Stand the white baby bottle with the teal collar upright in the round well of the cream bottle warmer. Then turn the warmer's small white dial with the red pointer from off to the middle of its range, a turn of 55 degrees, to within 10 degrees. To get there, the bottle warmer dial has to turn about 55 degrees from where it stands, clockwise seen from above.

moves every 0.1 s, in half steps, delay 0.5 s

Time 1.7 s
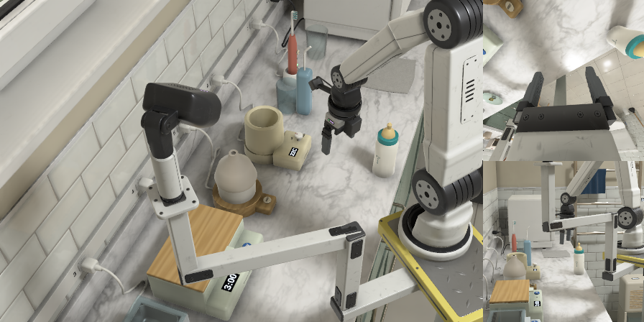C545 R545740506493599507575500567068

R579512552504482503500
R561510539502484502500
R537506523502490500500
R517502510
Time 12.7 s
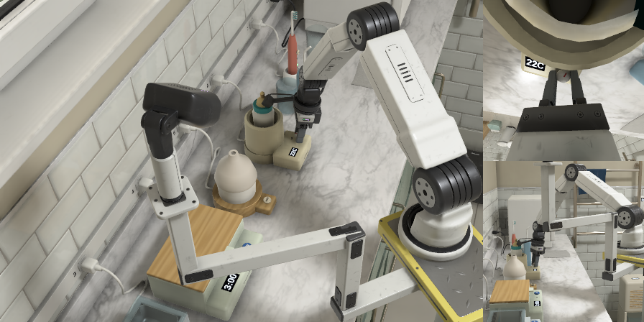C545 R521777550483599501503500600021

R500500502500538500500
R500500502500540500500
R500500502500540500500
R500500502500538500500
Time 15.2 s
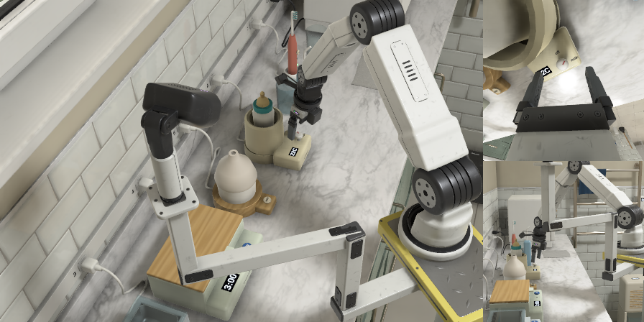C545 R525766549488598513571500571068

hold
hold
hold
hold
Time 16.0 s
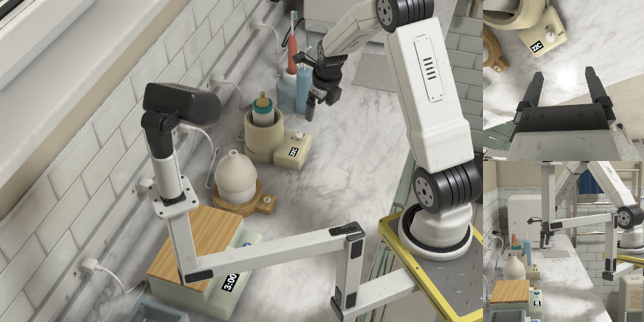C545 R534753547488599512571500571068

hold
hold
hold
hold
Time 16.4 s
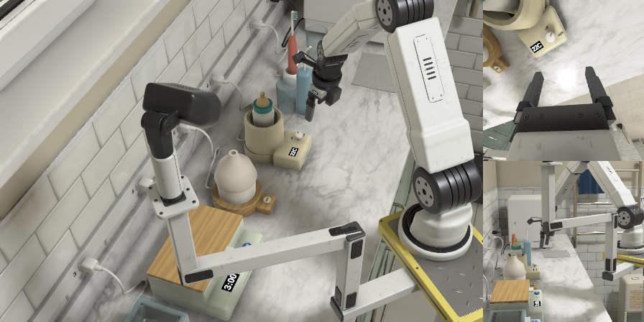C545 R534753547488598512571500571068

hold
hold
hold
hold
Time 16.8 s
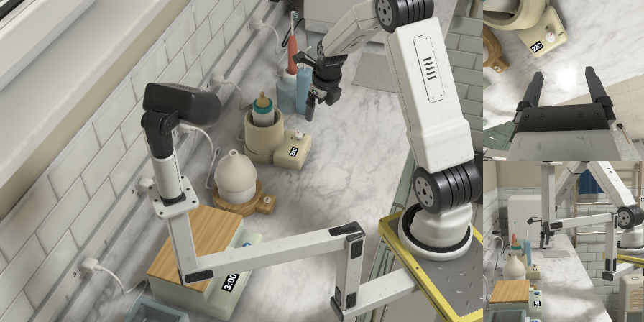C545 R534753547488598512571500571068

done
